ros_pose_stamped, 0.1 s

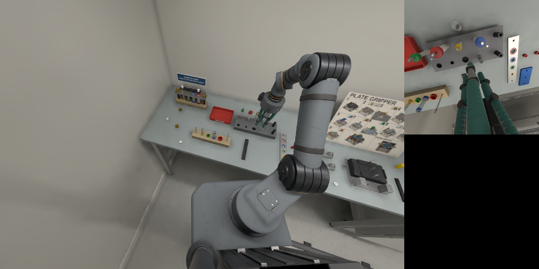R 524 -203 117, 0 1 -100, 17 -98 -1, 31. Camera 9 165 825, 54 -2 -84, -5 -100 0
pose: {position: {x: 0.5244, y: -0.2026, z: 0.1174}, orientation: {x: -0.996, y: -0.087, z: -0.002, w: 0.004}}
gripper: {position: 0.0308}

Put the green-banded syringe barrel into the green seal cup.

pose: {position: {x: 0.5250, y: -0.2326, z: 0.1104}, orientation: {x: -0.996, y: -0.086, z: -0.002, w: 0.001}}
